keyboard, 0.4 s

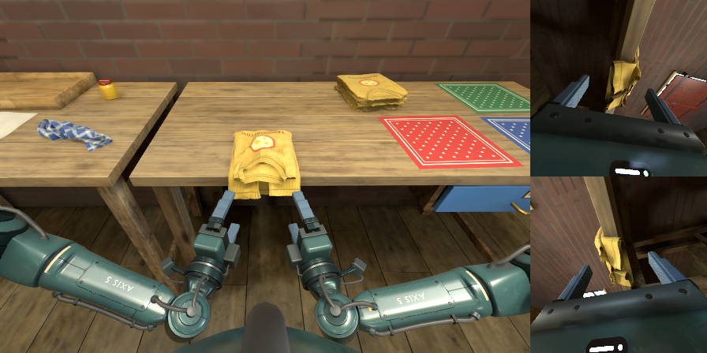R 67 409 331, -21 -1 98, 0 100 1, 100. L -73 408 331, 23 -1 97, -1 -100 0, 100. Base. Head 0 42. Camera 1202, 0 67 74, 100 0 0

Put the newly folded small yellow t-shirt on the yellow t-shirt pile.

R> a7 f5 w8 i13 q1 j3 L> d7 f6 w9 i14 e1 l3
